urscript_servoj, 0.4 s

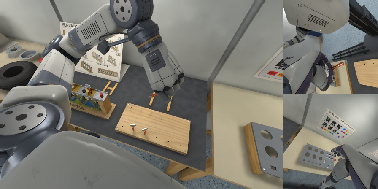R joints 117 89 -67 107 -86 102 -161, 392 -469 557, 0 0 -100, 100 0 0, 96, tips 15 -12 123, 21 106 124, 4 106 125, -13 107 122, -28 104 102. L joints 71 53 -43 133 118 -81 -65, 344 107 422, 38 -29 -88, 71 70 8, 0, tips 18 -36 106, 19 -54 108, 7 -45 63, -10 -42 56, -22 -42 51. Torso joints 857. Base. Camera 113 42 702, 51 34 -79, 56 -83 0
servoj([2.0447, 1.5594, -1.1780, 1.8743, -1.5049, 1.7816, -2.8182]) # right
rq_move(0) # right
set_thumb([0.015, -0.012, 0.123]) # right
set_index([0.021, 0.106, 0.124]) # right
set_middle([0.004, 0.106, 0.125]) # right
set_ring([-0.013, 0.107, 0.122]) # right
set_little([-0.028, 0.104, 0.102]) # right
servoj([1.2422, 0.9335, -0.7570, 2.3131, 2.0670, -1.4206, -1.1342]) # left
rq_move(255) # left
set_thumb([0.018, -0.036, 0.106]) # left
set_index([0.019, -0.054, 0.108]) # left
set_middle([0.007, -0.045, 0.063]) # left
set_ring([-0.010, -0.042, 0.056]) # left
set_little([-0.022, -0.042, 0.051]) # left
set_torso([0.857])
set_base([0.000, 0.000, 0.0000])

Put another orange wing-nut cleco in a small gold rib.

servoj([2.0415, 1.5575, -1.1812, 1.8690, -1.5084, 1.7782, -2.8226]) # right
servoj([1.1382, 1.1372, -0.6438, 2.3813, 2.0974, -1.3393, -1.2027]) # left
rq_move(254) # left
set_thumb([0.018, -0.042, 0.103]) # left
set_index([0.020, -0.047, 0.104]) # left
set_base([0.000, 0.000, 0.0001])
